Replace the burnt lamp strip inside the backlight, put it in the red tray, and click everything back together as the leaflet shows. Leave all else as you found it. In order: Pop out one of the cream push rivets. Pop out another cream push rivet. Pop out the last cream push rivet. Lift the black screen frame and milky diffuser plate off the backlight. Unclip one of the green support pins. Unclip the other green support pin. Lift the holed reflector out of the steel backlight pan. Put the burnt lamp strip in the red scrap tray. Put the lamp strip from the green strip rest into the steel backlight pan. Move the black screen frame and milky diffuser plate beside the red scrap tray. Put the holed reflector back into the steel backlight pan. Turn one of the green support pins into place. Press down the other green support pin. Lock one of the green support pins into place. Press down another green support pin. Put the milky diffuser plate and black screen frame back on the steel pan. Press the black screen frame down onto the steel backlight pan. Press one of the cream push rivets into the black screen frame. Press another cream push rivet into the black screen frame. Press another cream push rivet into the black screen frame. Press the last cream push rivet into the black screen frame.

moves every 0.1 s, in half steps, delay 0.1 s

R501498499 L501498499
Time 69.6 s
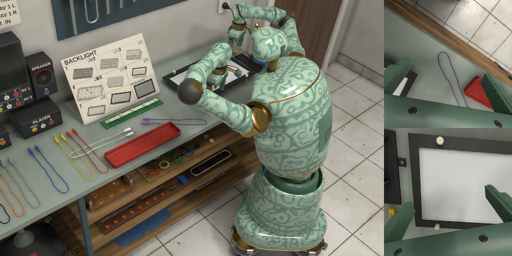C542 R575788719501600500450500413110e638755746 L545782617501600500450501413110e515728550

R501494499 L501494499e507490496
R501484499e506480495 L501486499e520468490
R504470499501500501500e510462491 L504472499501500501500e526454490
R506456497e513448488 L506458497e523450490
R503448497e512440486 L504450496e522450491
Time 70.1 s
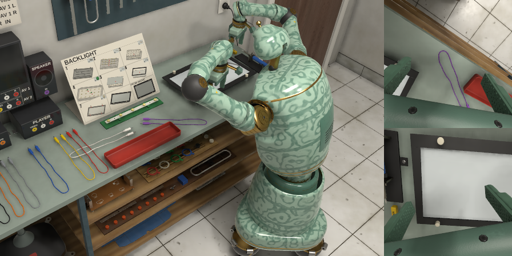C542 R575784719500600500450500413110e639751745 L546778617500600501450501413110e519722549

R501442499e511436485 L501442499e523448490
R501446499e509440486 L501444499e523450493
R501452499501500501500e509446486 L501452499e519454494
R501456499e508450488 L501456499e517456495
R501460499e506454489 L501460499e514458495
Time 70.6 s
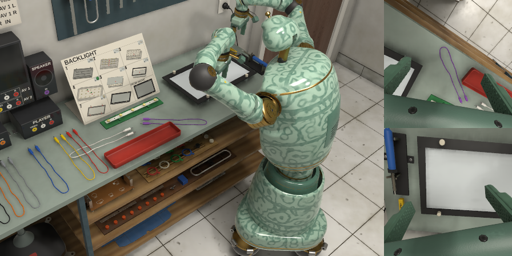C542 R576770718500600501450501413110e642735741 L546764617501600501450501413110e525709547

R500458500e506454489 L500460500e514458495
R500456500e506452489 L500458500e516458497
R501460499e506454489 L500460500e513460496
R501462499e506456489 L501460499e511460498
R500456500e505450488 L501456499e514456498
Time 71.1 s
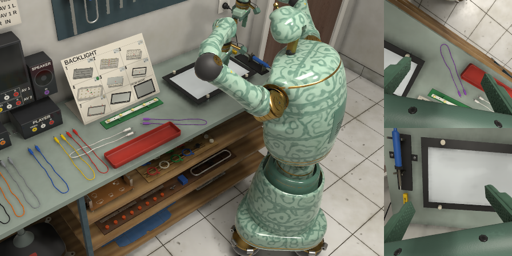C542 R576759718500600501450501413110e643722738 L546754617501600501450501413110e529698546

R500456500e505448488 L500456500e516454497
R500460500e505450488 L500458500e514456498
R499462501499500499500e503452489 L499460501e513458499
R499464501e503456489 L499466501500500500500e510460499
R500476500e503464492 L500476500e506468500
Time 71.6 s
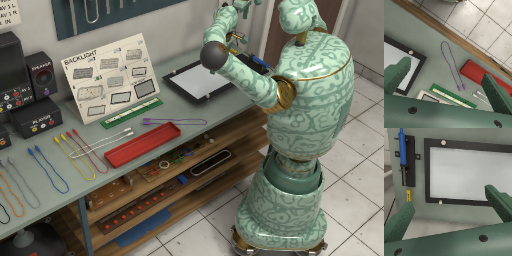C542 R575749718501600500450500413110e644709735 L546743617501600501450501413110e532686545

R500488500e502478496 L499488499e503482500
R500498500e500490497 L497498500500500500500
R499500501
hold
L504494499500500500500
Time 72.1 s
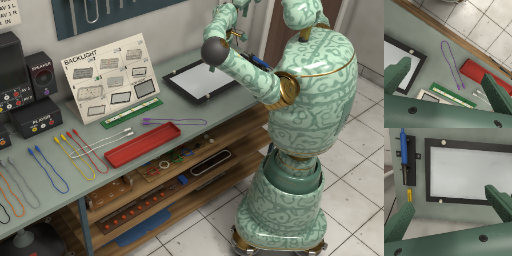C542 R575747719501600500450500413110e645704733 L545741617501600500450501413110e533682545

hold
B500502494
B501507480
B503512463
B504517449
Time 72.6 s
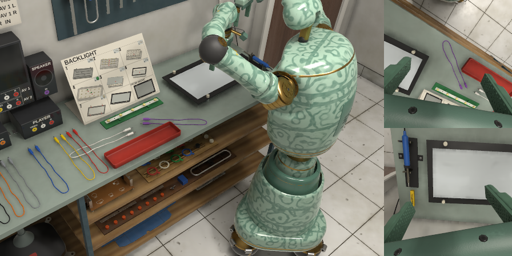C542 R579747720501600500447500415110e647703732 L545741620501600500447501416110e531682547

B505521439
B506523433
B506522433
B505520439
B504517449
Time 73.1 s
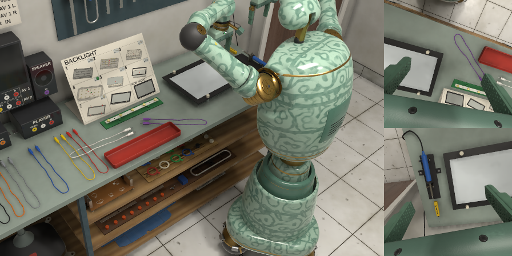C542 R600747724501600500429500430110e669703721 L545741634501600500429501430110e515682566

B502512465
B501506482
hold
hold
L500500500
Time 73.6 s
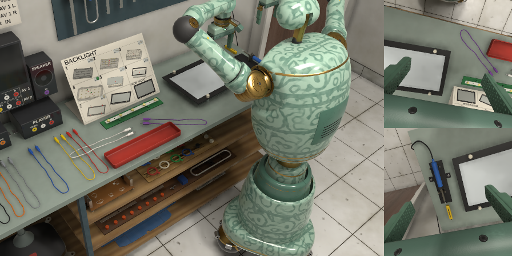C542 R609747725500600500423500436110e679703714 L546741640501600500423501436110e509682577

hold
hold
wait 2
L499502502
L497510505499502502500e493512512
L494520511498504504500e488522523
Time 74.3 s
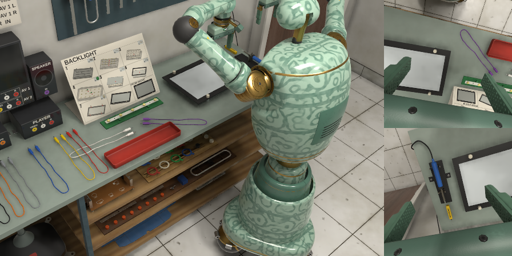C542 R608747725501600500423500436110e679703714 L545741640501600500423501436110e509682577

L493528517498506504500e483534532
L493536521496508503500e481544540
L491546525498508504500e479556543
L490554531500508504500e478570547
L493560535500508504500e477582549
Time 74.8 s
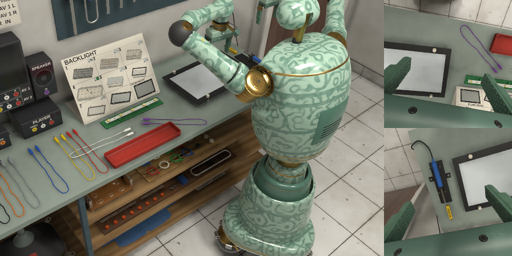C542 R608747725501600500423500436110e679703714 L544750645498600497420497441110e505692585

L495566536501508503500e483592550
L498572538e485604546
L499576536504502500500e489610537
L501578532505500498500e496616529
L501578528505496498500e502616522
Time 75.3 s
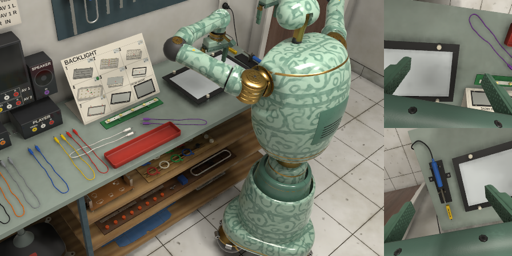C542 R608747725501600500423500436110e679703714 L542768654496600498417496445110e500717598

L501578523505492498500e509614514
L503574520504490497500e514608507
L502570513504490497500e518600500
L501564507503490499500e519590494
L501556503503490499500e520576492
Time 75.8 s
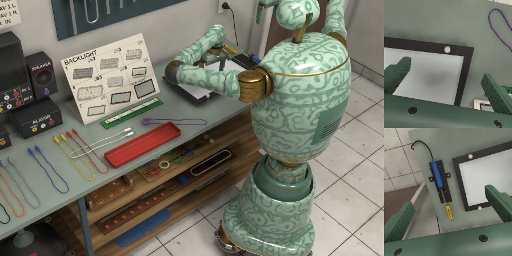C542 R608747725501600500423500436110e679703714 L542788660499600500421499439110e503746601

L500548500501490498500e518562491
L499536497500492500500e515546492
L501524498500494500500e512530495
L501510498e506514497
hold
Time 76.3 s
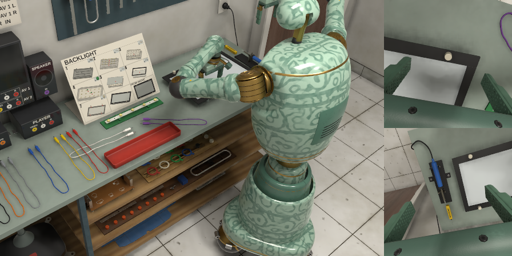C542 R608747725501600500423500436110e679703714 L542800661500600500426500433110e507761599

hold
hold
E507505
E528518
E553535
E568546
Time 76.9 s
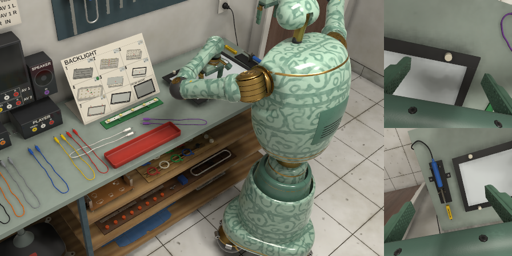C542 R608747725501600500423500436110e679703714 L542800660500600500426500433110e507761599

E561541
hold
hold
hold
hold
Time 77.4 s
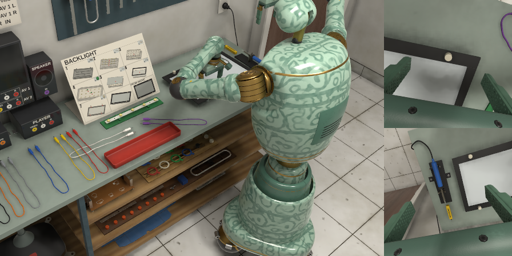C542 R608747725501600500423500436110e679703714 L542800660500600500426500433110e507761599

hold
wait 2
R487540484500500500460
R476580470500498500460
R470600465500498500460
R469598463501498501465 L500500500
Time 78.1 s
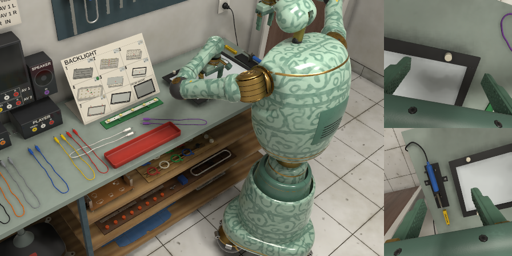C542 R605758721501600500424501435068e677707716 L542800660500600500426500433110e507761599

R469600463
R469600463499496501500
R469600463
R469598463
R469598463501498501500
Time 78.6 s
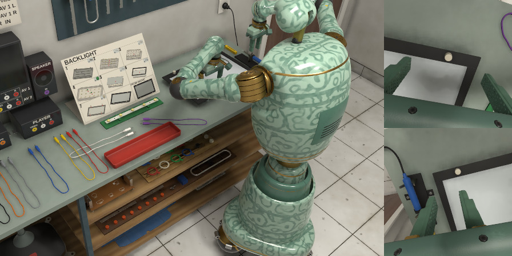C542 R597784711501600499425500434035e669718719 L542800660500600500426500433110e507761599

R472592466
R483560477
hold
R500500497
hold
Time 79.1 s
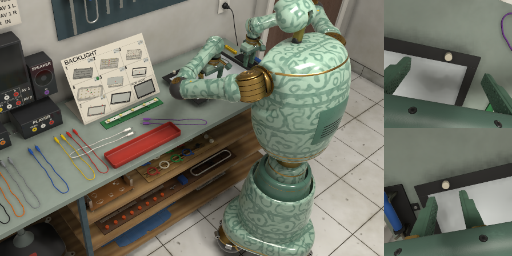C542 R592799706500600500426500433035e661728720 L542800660500600500426500433110e507761599

hold
hold
R503532503500498500500 L508538511500498500470
R504564507 L515574524
R504574510500498500500 L515584524e542564506
R504562507500498503500 L511566517e537552500
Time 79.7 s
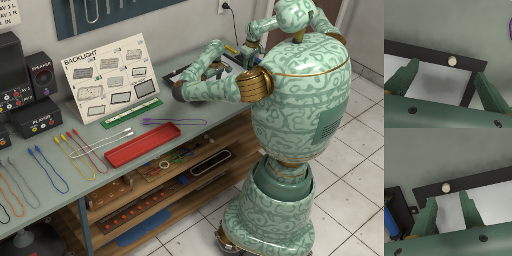C542 R593806706501600500426500432035e661732720 L544808663500600500426500432080e511767600

R503548503 L507544507e525536497
R503534500 L503528503
R500518500 L500522500
L499520499
L499522499
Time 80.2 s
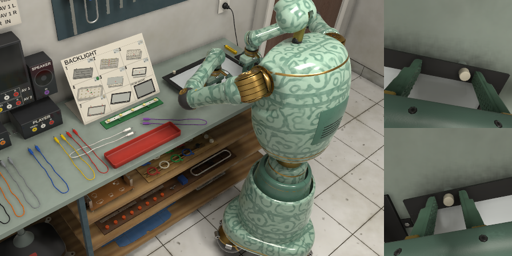C542 R593818707499600500427499432035e661739720 L545819665500600500426500432079e516775600

hold
R499500501500500500465
hold
hold
hold
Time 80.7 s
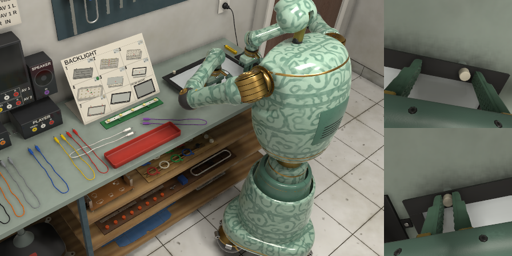C542 R593818707499600500427499432014e661739720 L545819665500600500426500432079e517775600

R500496503
R501490501
R500486500
R499494501
hold
hold
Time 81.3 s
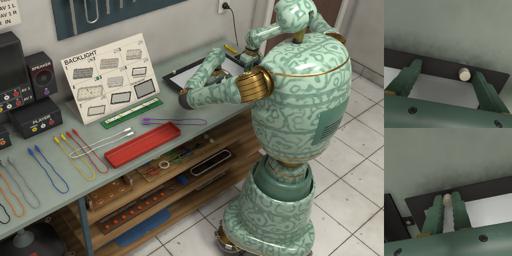C542 R593816707499600500427499432014e661738720 L545819665500600500426500432079e516775600

hold
hold
R497500503
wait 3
R499504501 L497508497
R499508501500500500540 L499496496
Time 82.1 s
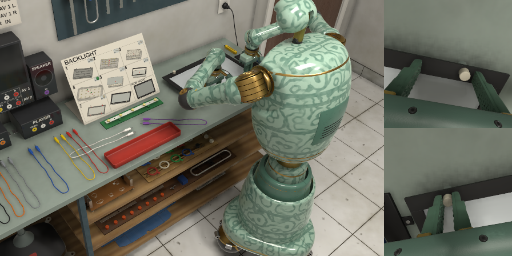C542 R593816707499600500427499432014e661738720 L545819665500600500426500432079e516775600

R499506501500500500540 L499494496
R500502500500500500540
R501498499500500500526 L500496500
hold
hold
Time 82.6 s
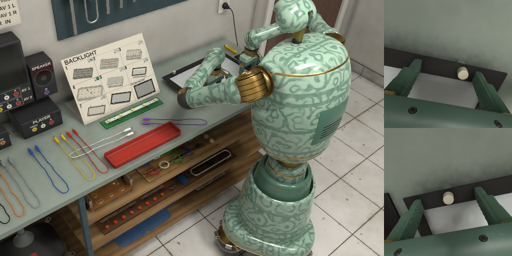C542 R593817708499600500427499432080e661738720 L545818665500600500426500432080e516774599

R497500497 L499500496500498500460
R483502486 L487500482500498500460
R469506474 L476502467500500500469
R475510480 L485502476
R490514493
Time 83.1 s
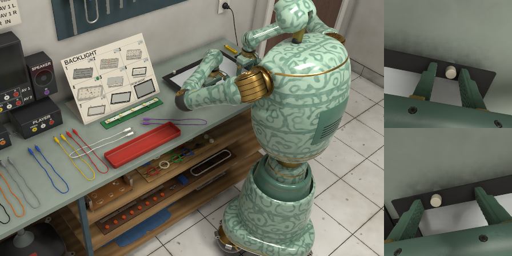C542 R588818704500600500427500432080e657739719 L542818661500600500427500432035e513774596

R500516500
R503518500 L500500500500500500465
hold
R503520500
hold
L497500500
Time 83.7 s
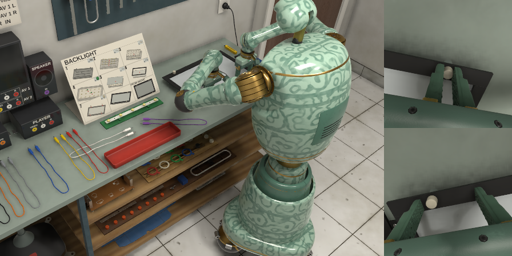C542 R588818704500600500427500432080e655740719 L542818660500600500427500432014e513774595

L497494500
L497488500
hold
hold
hold
R501506499 L499504501499500501500
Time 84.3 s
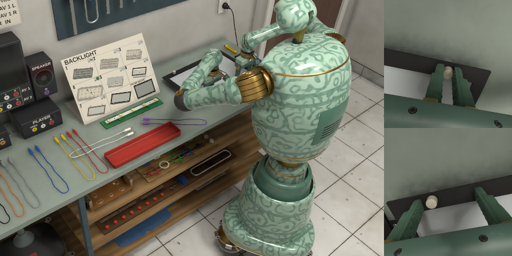C542 R588818704500600500427500432080e655740719 L542816660500600500427500432014e512773595

R501496499 L499506501499500501521
R501494499 L497506500
hold
hold
R499494504501500501500 L499496501
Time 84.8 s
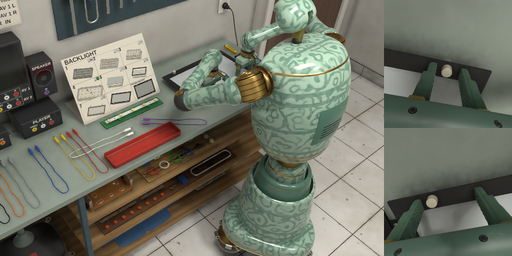C542 R588818704500600500427500432080e655739719 L541817660500600500427500432035e512773595

R486472520504500504500 L486472517504500504500e499492507
R472450540510500510500 L470450535511500509500
R453454564517500514500 L448456558518500516500
R439474580521500518500 L430476575523500523500
R432486590524500521500 L425488583524500524500
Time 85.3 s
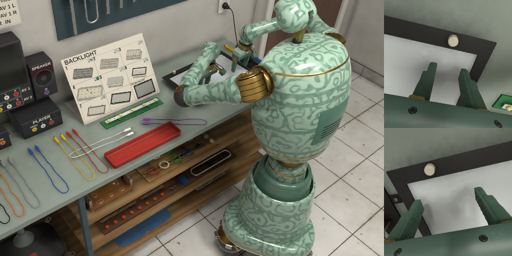C542 R581810714492599509427500432080e655736720 L533809670492599509427500432035e512770598

R432486590524500521500 L423488585527500524500
R432484590524500521500 L423486585527500524500
R432484590524500524500 L422486583527500524500
R433486592524500524500 L422486583528502526500
R439486583524500521500e469510491 L428486578527502524500
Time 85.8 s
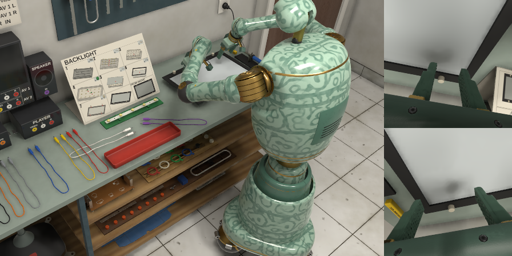C542 R562806739473592528427499432080e649739718 L512807692472591530427500432035e516769604

R460490551517500514500 L456490549518500516500
R484494518 L484494518
L499498501
hold
hold
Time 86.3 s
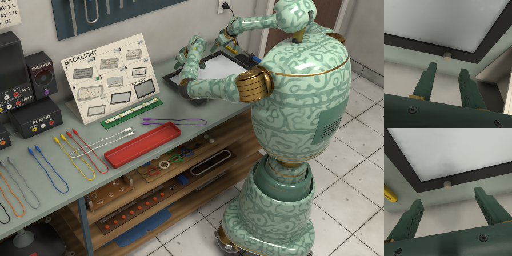C542 R555804748466587536427500432080e644740717 L505805700464585539427500432035e517767608

hold
hold
R503498497
hold
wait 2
R472528503 L482526521
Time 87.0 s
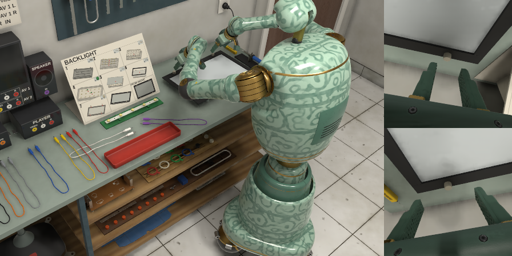C542 R556805747466587537427500432080e645740717 L505806700464585539427500432035e517768607

R448556507499500499500 L465552541
R453562507 L472558534
R473544504 L489544514
R492526500 L501522501
R499520499
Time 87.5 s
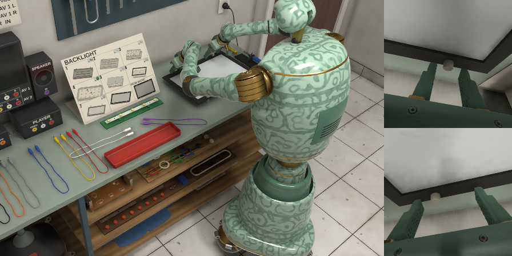C542 R547816749467587536427500432080e633747712 L499816706464585538427500431035e521767613

R501520501
R501522499
R501524499
L499502501500500500465
hold
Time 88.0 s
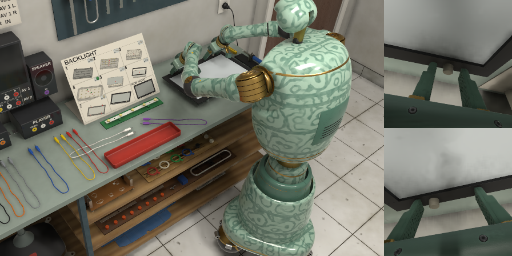C542 R547817749465586537427500432080e632749711 L500817706463585539427500432035e521768612

hold
hold
L497496503
L497488503
L497482503
hold
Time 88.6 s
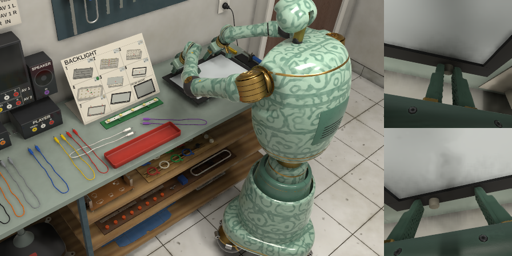C542 R547817749465586537427500432080e633749711 L500816706464585539427500432014e521768612

L500500503
hold
hold
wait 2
L497502503
hold
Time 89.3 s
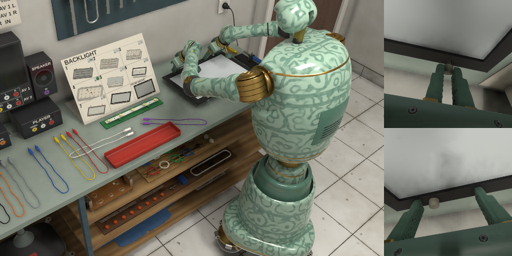C542 R547817749465586537427500432080e632749711 L500815706463584539427500432014e521767612

L499502504
hold
hold
R500508500 L499508501
R499496501 L499512501500500500540
